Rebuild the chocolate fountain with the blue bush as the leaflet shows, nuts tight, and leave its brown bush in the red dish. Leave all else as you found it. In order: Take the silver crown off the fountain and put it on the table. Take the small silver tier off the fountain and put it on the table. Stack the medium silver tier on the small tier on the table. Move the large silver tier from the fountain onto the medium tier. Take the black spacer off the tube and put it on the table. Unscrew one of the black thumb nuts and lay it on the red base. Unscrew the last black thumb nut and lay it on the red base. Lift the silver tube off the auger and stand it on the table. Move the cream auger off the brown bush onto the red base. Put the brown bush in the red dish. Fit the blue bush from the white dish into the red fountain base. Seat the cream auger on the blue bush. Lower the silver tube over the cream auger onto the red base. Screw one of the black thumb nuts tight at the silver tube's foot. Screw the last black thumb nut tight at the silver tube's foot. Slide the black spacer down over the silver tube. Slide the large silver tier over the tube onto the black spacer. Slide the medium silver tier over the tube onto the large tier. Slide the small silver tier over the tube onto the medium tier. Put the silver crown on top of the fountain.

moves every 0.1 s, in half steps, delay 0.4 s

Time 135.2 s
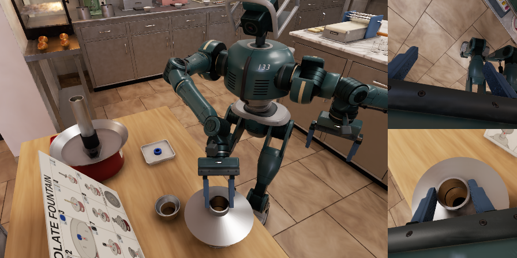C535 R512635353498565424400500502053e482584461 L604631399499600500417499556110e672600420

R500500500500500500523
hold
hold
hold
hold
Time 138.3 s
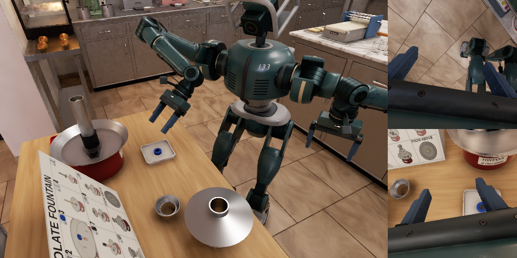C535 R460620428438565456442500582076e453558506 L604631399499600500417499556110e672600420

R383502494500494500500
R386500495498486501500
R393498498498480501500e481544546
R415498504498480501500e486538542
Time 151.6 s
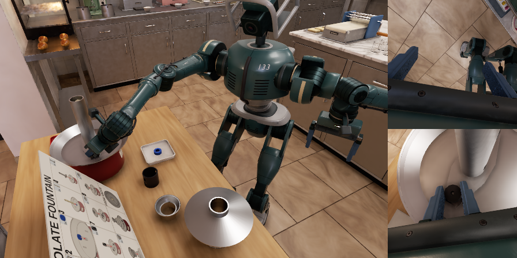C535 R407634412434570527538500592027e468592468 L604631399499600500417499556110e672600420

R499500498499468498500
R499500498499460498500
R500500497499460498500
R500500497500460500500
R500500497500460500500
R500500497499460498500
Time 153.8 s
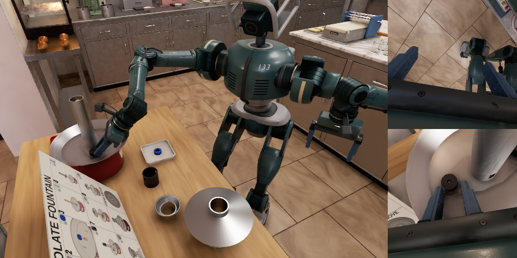C535 R412634412430570486481500598030e447583494 L604631399499600500417499556110e672600420

R508500519
R566496524
R579500515
R547502501
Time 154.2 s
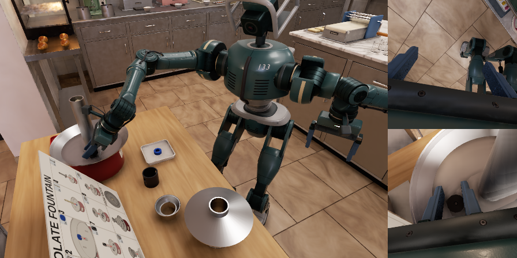C535 R402634410431571487481500598030e449585490 L603631399499600500417499556110e672600420

R490500483
R435502475
R421500485
R454500501
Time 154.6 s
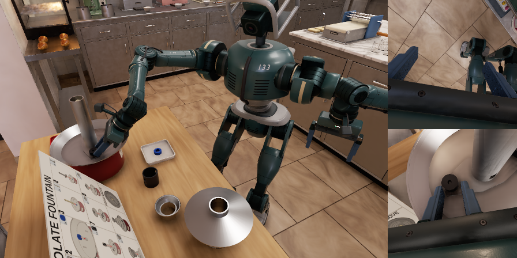C535 R412634413430570486481500598030e448582494 L604631399499600500417499556110e672600420

R510500517
R566498524
R578500516
R546500499
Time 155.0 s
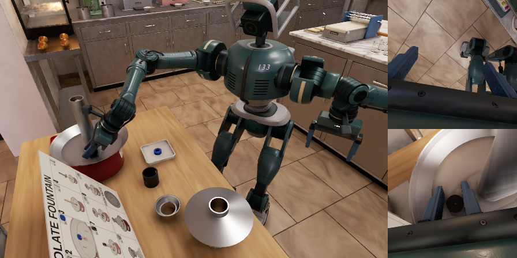C535 R401634410431571487481500598030e449585491 L603631399499600500417499556110e672600420

R490500483
R434502476
R422500484
R454500501
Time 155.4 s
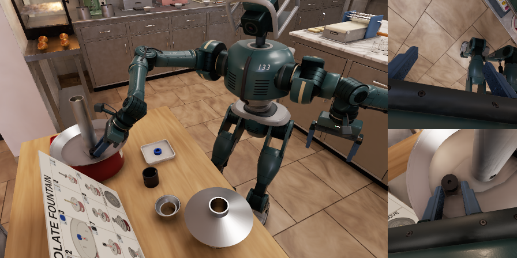C535 R412634413430570486481500598030e448583494 L604631399499600500417499556110e672600420

R509500516e491488521
R565498525e490476527
R578500516
R547500501
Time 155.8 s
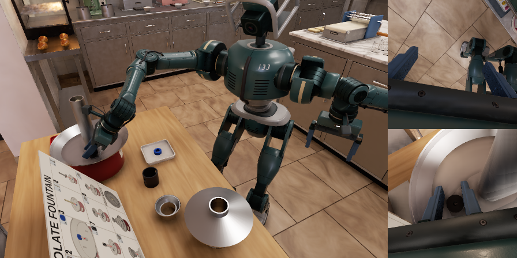C535 R402634410431571487482500598030e449585491 L604631399499600500417499556110e672600420

R491500484
R435502475
R422502484
R452502502
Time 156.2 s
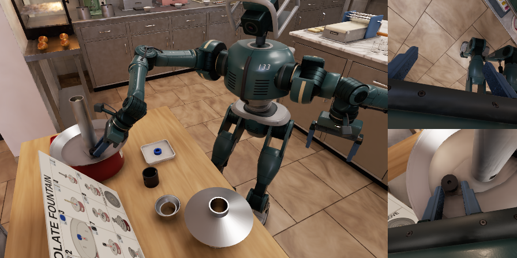C535 R412634413430570486481500598030e448582494 L604631399499600500417499556110e672600420

R509500516
R566498524
R580500517
R547500501
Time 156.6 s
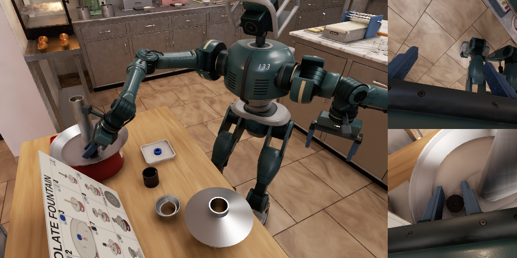C535 R402634410431571487481500598030e449585491 L604631399499600500417499556110e672600420

R491500484
R434502476
R424502486
R454500501
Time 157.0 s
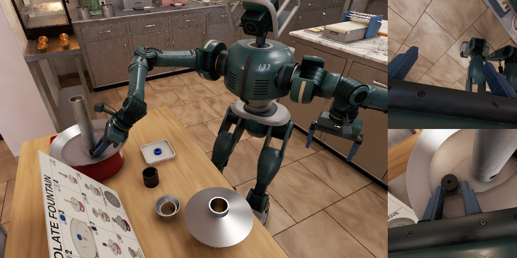C535 R412634413430570486481500598030e447583494 L604631399499600500417499556110e672600420

R510500517
R565498525e491476526
R578502516
R543500499
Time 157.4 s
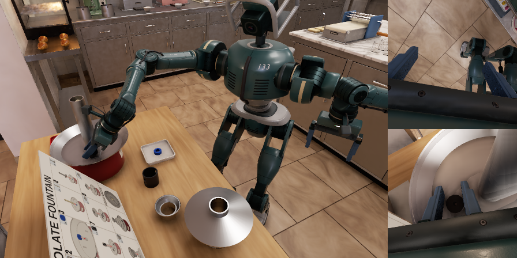C535 R402634410431571487481500598030e449585491 L603631399499600500417499556110e672600420

R490502483
R434502476
R424500486
R455502502
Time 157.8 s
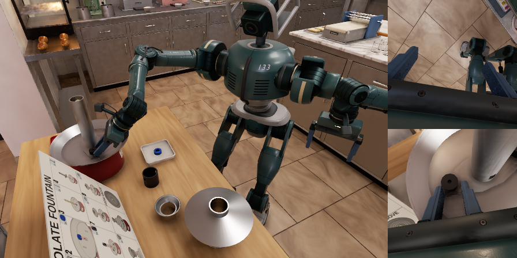C535 R412634413430570486481500598030e448582494 L604631399499600500417499556110e672600420

R499500516
R530498518
R539498509500500500504
R523498501
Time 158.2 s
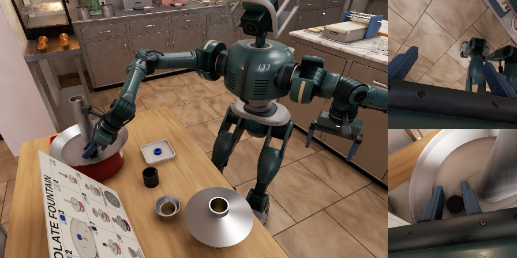C535 R402634410431571487481500598030e449584490 L603631399499600500417499556110e672600420

R507496495500500500490
hold
hold
hold
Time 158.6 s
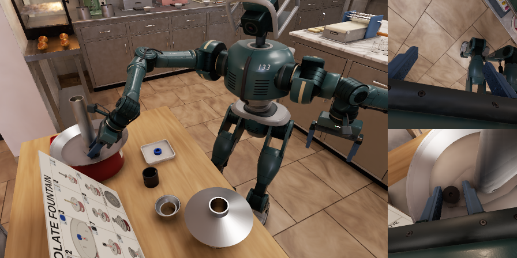C535 R407634412430571486481500598034e448583493 L604631399499600500417499556110e672600420

R500500500
R500500500500500500497
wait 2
R500492500
R500484500
R500478500
R500478500
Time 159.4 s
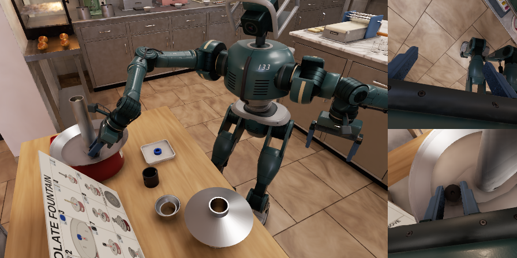C535 R407633411430571486481500598027e448583493 L604631399499600500417499556110e672600420

R500484500
hold
hold
hold
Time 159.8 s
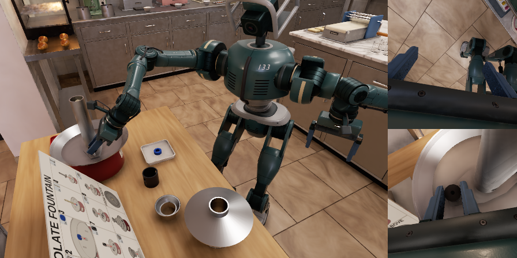C535 R407630411431571486481500598027e448582493 L604631399499600500417499556110e672600420

R519500513
R541500530
R550500543500498500500
R545502549e486482542
R527508549
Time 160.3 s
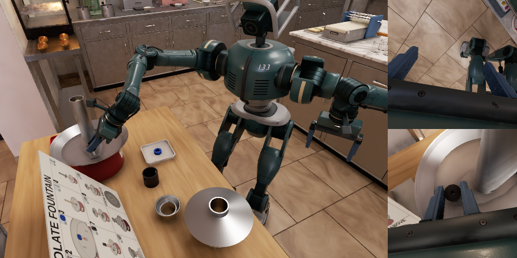C535 R407629411431571486481500598027e448581493 L604631399499600500417499556110e672600420

R508514543502502499500
R502520530
R506522515
R506522505
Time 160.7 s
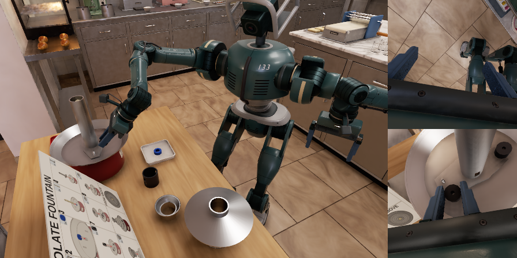C535 R416629419431570485480500598027e445579501 L604631399499600500417499556110e672600420

R501520502
R498514501
hold
hold
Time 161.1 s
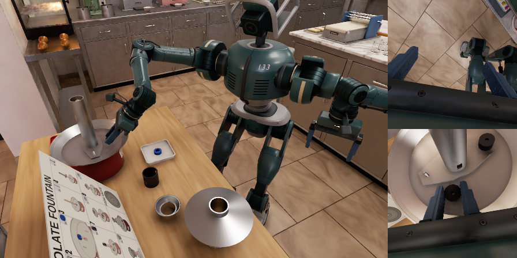C535 R418632426431571486481500598027e443579505 L604631399499600500417499556110e672600420

R502500499500500500519
hold
hold
hold
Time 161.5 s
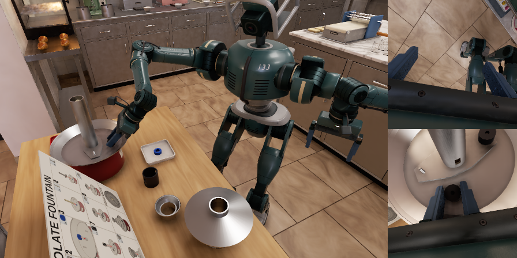C535 R418635426431571486481500598027e443580505 L604631399499600500417499556110e672600420

hold
hold
R511488502
R519476506
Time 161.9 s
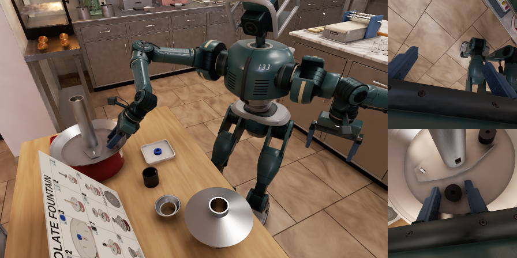C535 R418635426431571486481500598046e443580505 L604631399499600500417499556110e672600420

R510470515500496500500
R494472526500488500500
R477472543500476500500
R468476559500466500500
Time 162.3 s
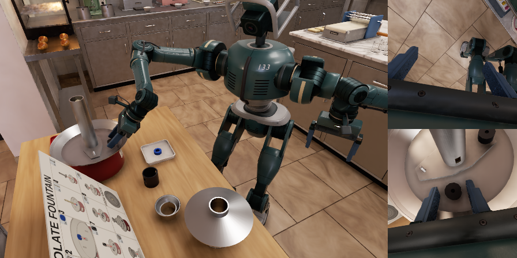C535 R420634426431571486481500598046e443580505 L604631399499600500417499556110e672600420

R462484561500464500500
R458494552500466500500
R447502533500468500500
R436504516500472500500e500516556
